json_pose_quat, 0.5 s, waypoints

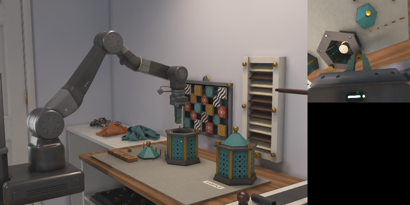R 691 -26 1012, 0 0 -100, 27 96 0, 19. Base. Camera -364 -1486 1325, 53 84 -12, 85 -53 -1
{"arm": {"position": [0.691, -0.026, 1.012], "rotation": [0.001, -0.139, -0.990, 0.001], "gripper": 0.019}, "base": [0.000, 0.000, 0.000]}

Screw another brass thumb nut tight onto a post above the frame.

{"arm": {"position": [0.700, -0.028, 0.996], "gripper": 0.009}}
